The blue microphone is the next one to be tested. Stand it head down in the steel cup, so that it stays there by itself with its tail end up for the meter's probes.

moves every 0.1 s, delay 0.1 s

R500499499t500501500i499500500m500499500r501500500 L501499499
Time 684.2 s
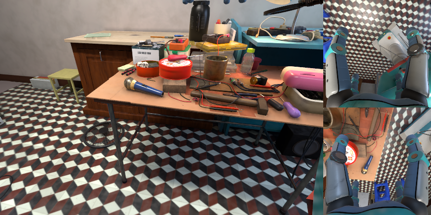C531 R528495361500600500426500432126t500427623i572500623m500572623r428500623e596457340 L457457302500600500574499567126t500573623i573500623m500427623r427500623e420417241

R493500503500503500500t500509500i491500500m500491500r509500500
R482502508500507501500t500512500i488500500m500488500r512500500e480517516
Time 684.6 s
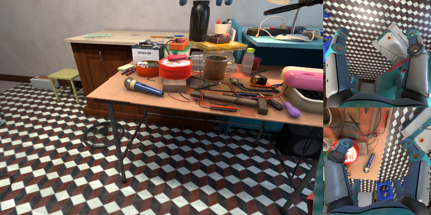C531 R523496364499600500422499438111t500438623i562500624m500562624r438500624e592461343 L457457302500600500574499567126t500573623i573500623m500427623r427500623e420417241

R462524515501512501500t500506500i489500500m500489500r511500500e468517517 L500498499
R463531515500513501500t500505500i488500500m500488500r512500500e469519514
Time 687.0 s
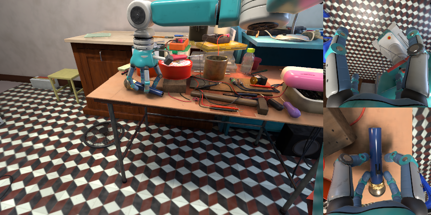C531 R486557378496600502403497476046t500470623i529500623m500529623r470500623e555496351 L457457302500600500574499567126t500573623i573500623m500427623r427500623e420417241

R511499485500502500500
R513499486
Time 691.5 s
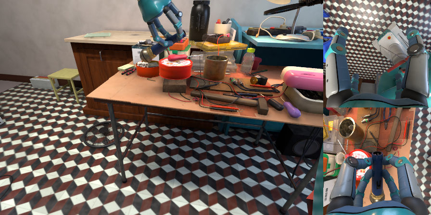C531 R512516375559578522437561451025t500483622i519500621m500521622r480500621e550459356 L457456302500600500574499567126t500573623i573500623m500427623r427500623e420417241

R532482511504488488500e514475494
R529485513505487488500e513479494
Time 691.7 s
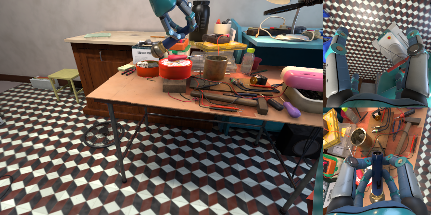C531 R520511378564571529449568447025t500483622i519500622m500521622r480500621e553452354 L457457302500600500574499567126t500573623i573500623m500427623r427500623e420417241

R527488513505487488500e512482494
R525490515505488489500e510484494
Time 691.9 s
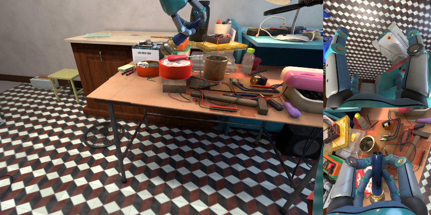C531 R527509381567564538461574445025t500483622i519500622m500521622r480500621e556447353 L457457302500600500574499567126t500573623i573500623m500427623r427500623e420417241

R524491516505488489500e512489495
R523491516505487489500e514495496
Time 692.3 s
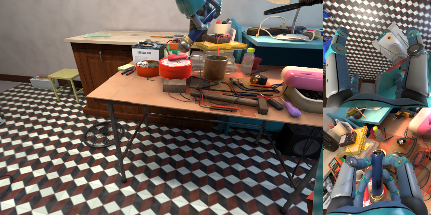C531 R537505389568549555486582445025t500483622i519500622m500521622r480500621e562442351 L457456302500600500574499567126t500573623i573500623m500427623r427500623e420417241

R519493519505487489500
R518494519505487489500
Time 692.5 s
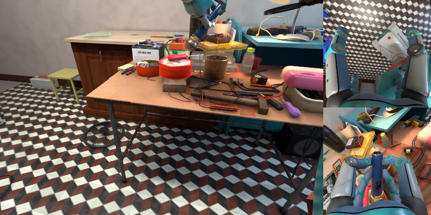C531 R542504393565541564499585447025t500483622i519500622m500521622r480500621e565442350 L457456302500600500574499567126t500573623i573500623m500427623r427500623e420416241

R516495519505487489500
R515496517505486489500
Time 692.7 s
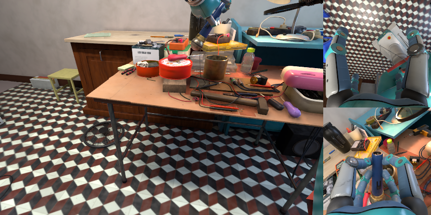C531 R545503398562533571512586450025t500483622i519500622m500521622r480500621e569443349 L457456302500600500574499567126t500573623i573500623m500427623r427500623e420417241

R513496516505486489500t500529479i461499469r538499469e520508496
R512496514505487489500i461499469m501461468r538499469e521512496
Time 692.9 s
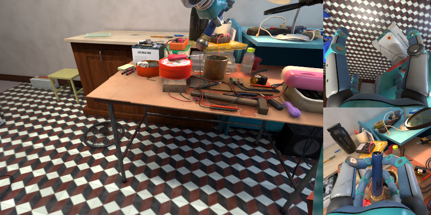C531 R548503402556525579525586455025t500483622i519500622m500521622r480500621e572443348 L457456302500600500574499567126t500573623i573500623m500427623r427500623e420416241

R511497512505487489500i461499469m501461468r538499469e521512495
R509497510505486489500i461499469m501461468r538499469e521513494
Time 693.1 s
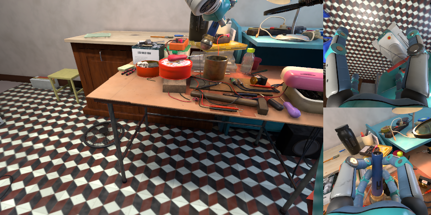C531 R550503404552519583534585459025t500483622i519500622m500521622r480500621e577446347 L457457302500600500574499567126t500573623i573500623m500427623r427500623e420417241

R508497509505486489500i461499469m501461468r538499469e519508493
R507497507505486489500i461499469m501461468r538499469e518507492
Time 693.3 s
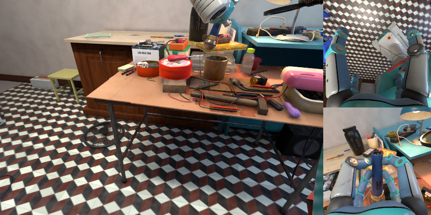C531 R552503407542511590547582469025t500483622i519500622m500521622r480500621e582449346 L457457302500600500574499567126t500573623i573500623m500427623r427500623e420417241

R505498505505486490500i461499469m501461468r538499469e517506492
R504498503505487491500i461499469m501461468r538499469e513503493
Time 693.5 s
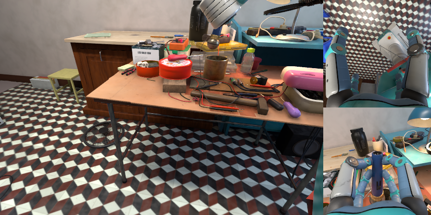C531 R553502409535506594555580475025t500483622i519500622m500521622r480500621e586450344 L457457302500600500574499567126t500573623i573500623m500427623r427500623e420417241

R503497502505489491500i461498469m501461468r538498469e512503494
R502498501504491492500i461498469m501461468r538498469
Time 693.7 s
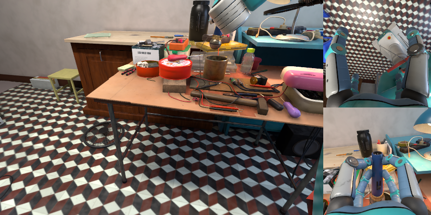C531 R553502410525500597563576483025t500483622i519500622m500521622r480500621e589451343 L457456302500600500574499567126t500573623i573500623m500427623r427500623e420417241

R502498500502493495500i461498469m501461468r538498469
R501497499501495497500i461498469m501461468r538498469
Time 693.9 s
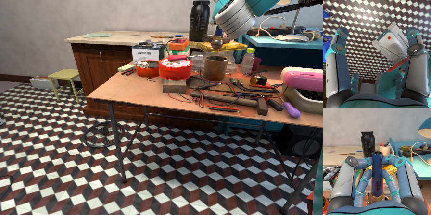C531 R554503410517496598569572491024t500483622i519500622m500521622r480500621e591452341 L457457302500600500574499567126t500573623i573500623m500427623r427500623e420417241

Ri461498469m501461468r538498469
Ri461498469m501461468r538498469
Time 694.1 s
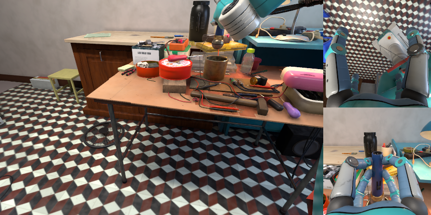C531 R554503410514495599571570494024t500483622i519500622m500521622r480500621e593452341 L457457302500600500574499567126t500573623i573500623m500427623r427500623e420417241

Ri461498469m501461468r538498469
Ri461498469m501461468r538498469
Ri461498469m501461468r538498469
R500502500i461498469m501461468r538498469
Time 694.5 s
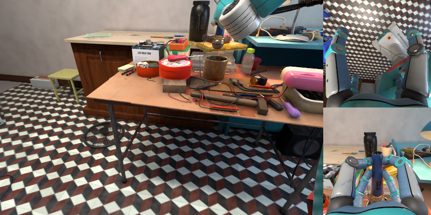C531 R554503410514495599571570494024t500483622i519500622m500521622r480500621e593452340 L457457302500600500574499567126t500573623i573500623m500427623r427500623e420417241

R502510501501500500500i461498469m501461468r538498469
R503518501502500500500i461498469m501461468r538498469
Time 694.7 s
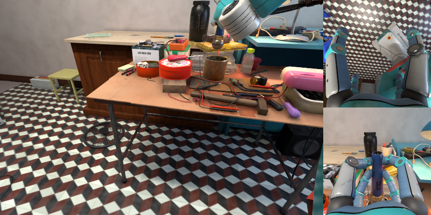C531 R554503410514495599571571494024t500483622i519500622m500521622r480500621e592452341 L457457302500600500574499567126t500573623i573500623m500427623r427500623e420417241

R502522501i461498469m501461468r538498469
R501525500501500499500i461498469m501461468r538498469
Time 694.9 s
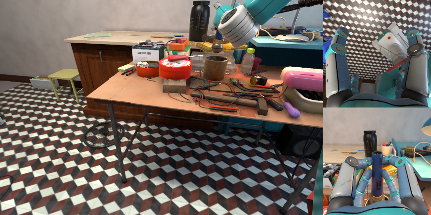C531 R554508410514494599571571495024t500483622i519500622m500521622r480500621e590454343 L457457302500600500574499567126t500573623i573500623m500427623r427500623e420417241

R501527499i461498469m501461468r538498469e486520511
R500527499i461498469m501461468r538498469
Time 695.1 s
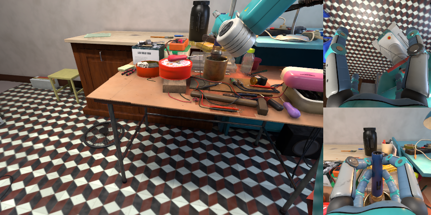C531 R555513411514493599571570495024t500483622i519500622m500521622r480500621e586457346 L457457302500600500574499567126t500573623i573500623m500427623r427500623e420417241

R500524499i461498469m501461468r538498469
R500520500i461498469m501461468r538498469
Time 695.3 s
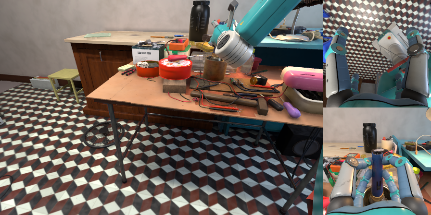C531 R555520411514493599571570495024t500483622i519500622m500521622r480500621e583462348 L457457302500600500574499567126t500573623i573500623m500427623r427500623e420417241

R500516500i461498469m501461468r538498469
R500512499i461498469m501461468r538498469
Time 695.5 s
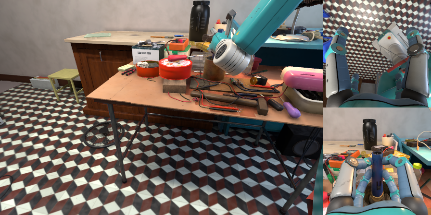C531 R555524411514493599571570495024t500483622i519500622m500521622r480500621e581465349 L457457302500600500574499567126t500573623i573500623m500427623r427500623e420417241

R500508499i461498469m501461468r538498469
R500504499i461498469m501461468r538498469
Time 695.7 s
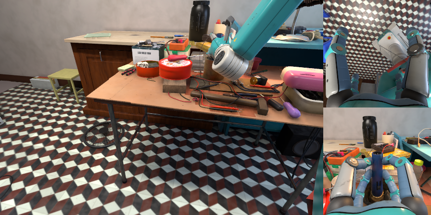C531 R554528411514493599571570495024t500483622i519500622m500521622r480500621e579467350 L457457302500600500574499567126t500573623i573500623m500427623r427500623e420417241

Ri461498469m501461468r538498469
R501499499i461498469m501461468r538498469
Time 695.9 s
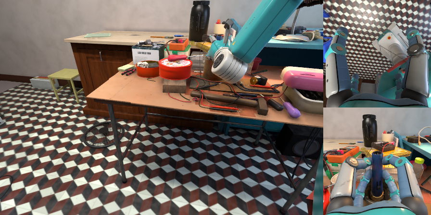C531 R554530411514493599571570495024t500483622i519500622m500521622r480500621e578469350 L457457302500600500574499567126t500573623i573500623m500427623r427500623e420417241

Ri461498469m501461468r538498469
Ri461498469m501461468r538498469
Rt500516491i477498487m501477487r522498487
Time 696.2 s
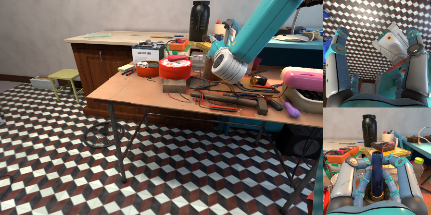C531 R555530411514493599571570495024t500483622i519500622m500521622r480500621e579469350 L457457302500600500574499567126t500573623i573500623m500427623r427500623e420417241

R500498500t500501500i499500500m500499500r501500500
Rt500499500i501500500m500501500r499500500
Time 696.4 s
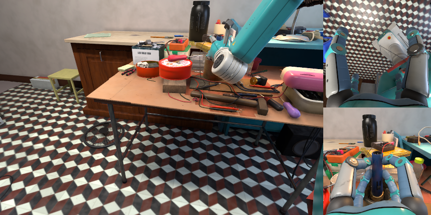C531 R555530411514493599571570495025t500482622i519500622m500521622r480500621e579469350 L457457302500600500574499567126t500573623i573500623m500427623r427500623e420417241

Rt500498500i502500500m500502500r498500500
R500496497t500497499i503500499m500502499r498500499
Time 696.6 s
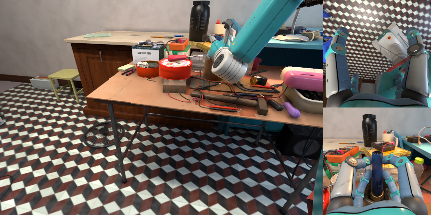C531 R554530411514493599571570495028t500481623i520500623m500522622r478500622e579469350 L457457302500600500574499567126t500573623i573500623m500427623r427500623e420417241

R500492493t500491500i508500500m500507500r493500500
R500489489t500480500i519500500m500518500r482500500
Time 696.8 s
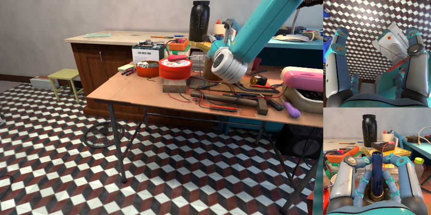C531 R554529410514493599571570495032t500479622i522500622m500524622r477500622e579468350 L457457302500600500574499567126t500573623i573500623m500427623r427500623e420417241

R499487485t500478501i522500501m500521501r478500501
R498485481t500485501i516500501m500514501r485500501
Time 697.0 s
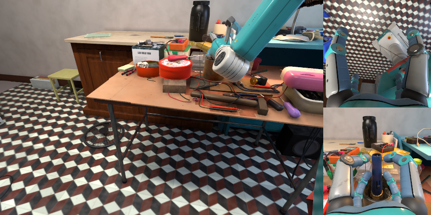C531 R554527408514493599571570495047t500470623i529500623m500531622r470500622e580467350 L457457302500600500574499567126t500573623i573500623m500427623r427500623e420417241

R497482476t500494500i508500500
R497482473
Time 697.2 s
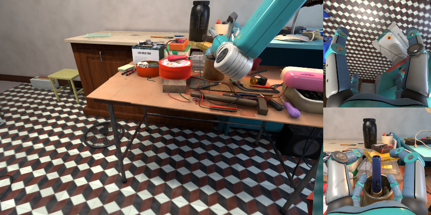C531 R554524404514493599571570495073t500457623i542500623m500543623r457500623e582465349 L457457302500600500574499567126t500573623i573500623m500427623r427500623e420417241

R497483474
R498485477
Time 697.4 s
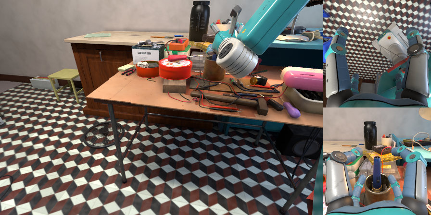C531 R553521398514493599571570495075t500456623i544500623m500544623r456500623e584463348 L457457302500600500574499567126t500573623i573500623m500427623r427500623e420417241

R498488480
R499492486
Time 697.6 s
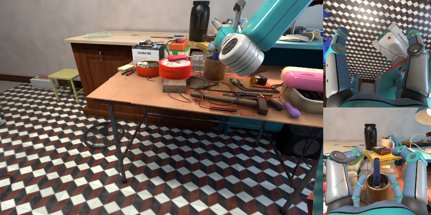C531 R552518393514493599571570495075t500455623i544500623m500544623r456500623e585462347 L457457302500600500574499567126t500573623i573500623m500427623r427500623e420417241

hold
hold
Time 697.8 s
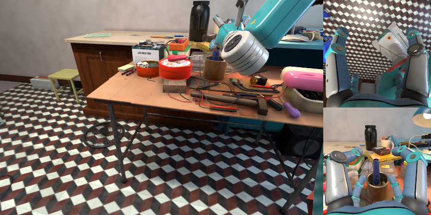C531 R552516390514493599571570495075t500455623i545500623m500544623r456500623e586461346 L457457302500600500574499567126t500573623i573500623m500427623r427500623e420417241

hold
hold
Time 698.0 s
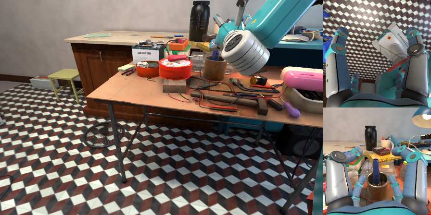C531 R552516390514493599571570495075t500455623i545500623m500544623r456500623e586461346 L457457302500600500574499567126t500573623i573500623m500427623r427500623e420417241

hold
hold
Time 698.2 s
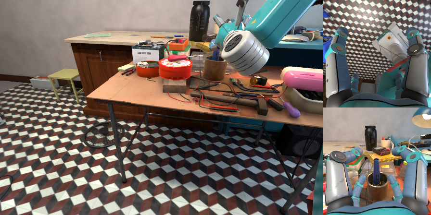C531 R552516390514493599571570495075t500455623i545500623m500544623r456500623e586461346 L457457302500600500574499567126t500573623i573500623m500427623r427500623e420417241

hold
hold
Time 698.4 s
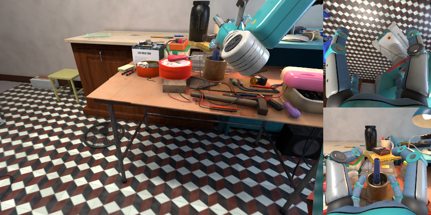C531 R552516390514493599571570495075t500455623i545500623m500544623r456500623e586461346 L457457302500600500574499567126t500573623i573500623m500427623r427500623e420417241

hold
hold
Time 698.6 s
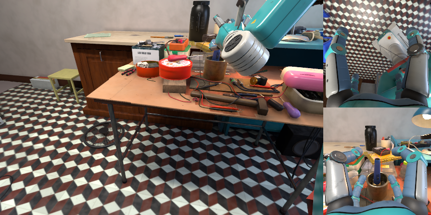C531 R552516390514493599571570495075t500455623i545500623m500544623r456500623e586461346 L457457302500600500574499567126t500573623i573500623m500427623r427500623e420417241

hold
hold
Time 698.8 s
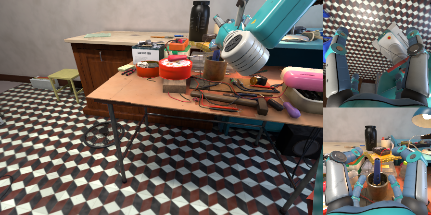C531 R552516390514493599571570495075t500455623i545500623m500544623r456500623e586461346 L457457302500600500574499567126t500573623i573500623m500427623r427500623e420417241

hold
hold
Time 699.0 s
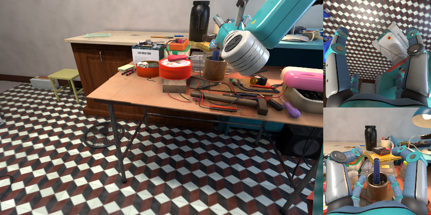C531 R552516390514493599571570495075t500455623i545500623m500544623r456500623e586461346 L457457302500600500574499567126t500573623i573500623m500427623r427500623e420417241

hold
hold
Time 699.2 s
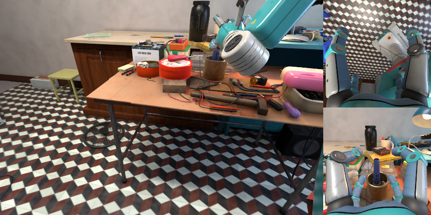C531 R552516390514493599571570495075t500455623i545500623m500544623r456500623e586461346 L457457302500600500574499567126t500573623i573500623m500427623r427500623e420417241

hold
hold
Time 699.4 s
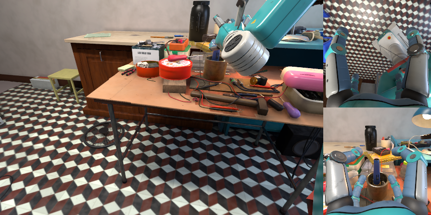C531 R552516390514493599571570495075t500455623i545500623m500544623r456500623e586461346 L457457302500600500574499567126t500573623i573500623m500427623r427500623e420417241

hold
hold
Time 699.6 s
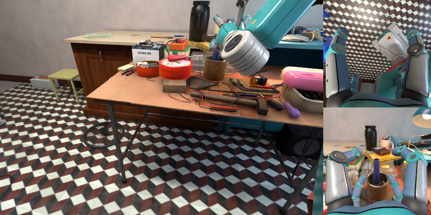C531 R552516390514493599571570495075t500455623i545500623m500544623r456500623e586461346 L457457302500600500574499567126t500573623i573500623m500427623r427500623e420417241

hold
hold
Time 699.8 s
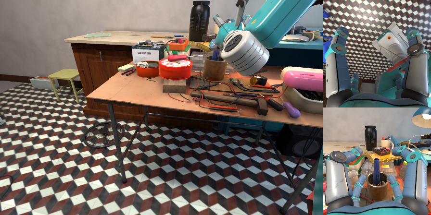C531 R552516390514493599571570495075t500455623i545500623m500544623r456500623e586461346 L457457302500600500574499567126t500573623i573500623m500427623r427500623e420417241

hold
hold
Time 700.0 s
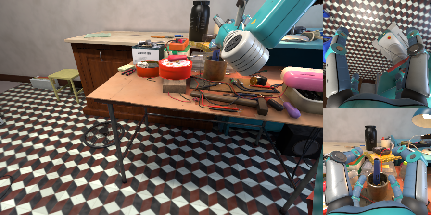C531 R552516390514493599571570495075t500455623i545500623m500544623r456500623e586461346 L457457302500600500574499567126t500573623i573500623m500427623r427500623e420417241

hold
hold
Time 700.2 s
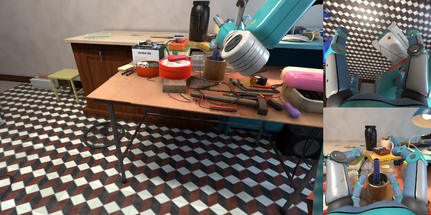C531 R552516390514493599571570495075t500455623i545500623m500544623r456500623e586461346 L457457302500600500574499567126t500573623i573500623m500427623r427500623e420417241

hold
hold
